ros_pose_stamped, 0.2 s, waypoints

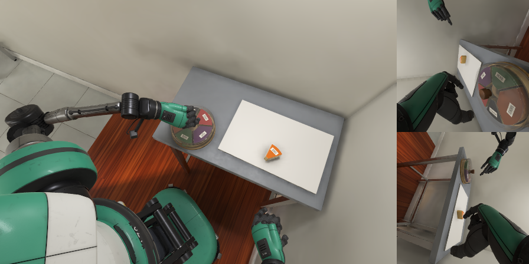R 398 -198 123, 72 -6 -70, 8 100 0, 51, tips 15 2 124, 15 92 125, 6 43 74, -10 40 66, -21 39 59. L 414 248 138, 67 20 -71, -30 96 -1, 39, tips 15 -10 125, 15 -84 126, 7 -44 74, -10 -40 66, -22 -39 59. Base. Camera 265 -73 819, 18 34 -92, 79 -60 -6
right_pose: {position: {x: 0.3984, y: -0.1975, z: 0.1230}, orientation: {x: 0.037, y: 0.920, z: -0.015, w: 0.389}}
right_gripper: {position: 0.0505}
right_thumb: {thumb_x: 0.0151, thumb_y: 0.0020, thumb_z: 0.1245}
right_index: {index_x: 0.0148, index_y: 0.0920, index_z: 0.1255}
right_middle: {middle_x: 0.0061, middle_y: 0.0431, middle_z: 0.0743}
right_ring: {ring_x: -0.0095, ring_y: 0.0399, ring_z: 0.0657}
right_little: {little_x: -0.0214, little_y: 0.0388, little_z: 0.0591}
left_pose: {position: {x: 0.4137, y: 0.2481, z: 0.1380}, orientation: {x: -0.140, y: 0.914, z: 0.054, w: 0.377}}
left_gripper: {position: 0.0390}
left_thumb: {thumb_x: 0.0150, thumb_y: -0.0096, thumb_z: 0.1247}
left_index: {index_x: 0.0150, index_y: -0.0835, index_z: 0.1256}
left_middle: {middle_x: 0.0065, middle_y: -0.0436, middle_z: 0.0741}
left_ring: {ring_x: -0.0098, ring_y: -0.0403, ring_z: 0.0658}
left_little: {little_x: -0.0215, little_y: -0.0390, little_z: 0.0595}
base: {forward: 0.0000, left: 0.0000, turn_left: 0.000}

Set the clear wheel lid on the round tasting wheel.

right_pose: {position: {x: 0.3992, y: -0.1968, z: 0.1228}, orientation: {x: 0.040, y: 0.919, z: -0.018, w: 0.392}}
right_gripper: {position: 0.0507}
right_thumb: {thumb_x: 0.0152, thumb_y: 0.0017, thumb_z: 0.1245}
right_index: {index_x: 0.0149, index_y: 0.0922, index_z: 0.1255}
right_middle: {middle_x: 0.0061, middle_y: 0.0431, middle_z: 0.0736}
right_ring: {ring_x: -0.0095, ring_y: 0.0399, ring_z: 0.0652}
right_little: {little_x: -0.0211, little_y: 0.0388, little_z: 0.0592}
left_pose: {position: {x: 0.4137, y: 0.2481, z: 0.1458}, orientation: {x: -0.140, y: 0.914, z: 0.054, w: 0.378}}
left_gripper: {position: 0.0399}
left_thumb: {thumb_x: 0.0151, thumb_y: -0.0088, thumb_z: 0.1248}
left_index: {index_x: 0.0150, index_y: -0.0839, index_z: 0.1256}
left_middle: {middle_x: 0.0065, middle_y: -0.0437, middle_z: 0.0742}
left_little: {little_x: -0.0212, little_y: -0.0391, little_z: 0.0594}
base: {forward: -0.0001, left: -0.0001, turn_left: 0.000}
